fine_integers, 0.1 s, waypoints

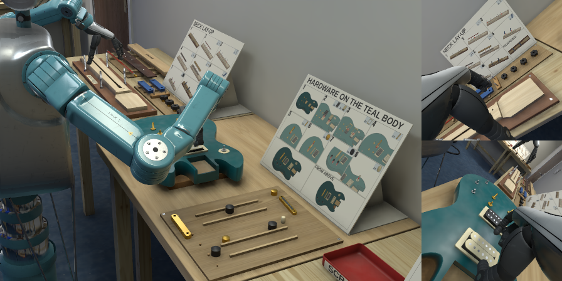R 443 -245 946, 0 1 -100, 11 99 1, 36, tips 15 12 112, 15 82 113, 6 43 74. L 420 318 1049, 0 0 -100, -100 0 0, 96, tips 15 12 123, 21 -106 124, 4 -106 125. Base. Camera -294 -1509 1612, 49 77 -41, 85 -53 1
44272,-24523,94613,1720,31336,124,3584,1527,1180,11160,1496,8192,11267,608,4334,7389,42028,31834,104856,-22192,22213,-48,9600,1521,1197,12310,2117,-10567,12424,410,-10621,12529,0,0,0

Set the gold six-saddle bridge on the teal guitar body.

44224,-24478,95948,1820,31411,3,3504,1469,1253,11064,1497,8239,11370,609,4337,7451,42031,31824,104863,-22220,22211,6,9600,1521,1197,12310,2117,-10567,12424,410,-10621,12529,23,-2,-3
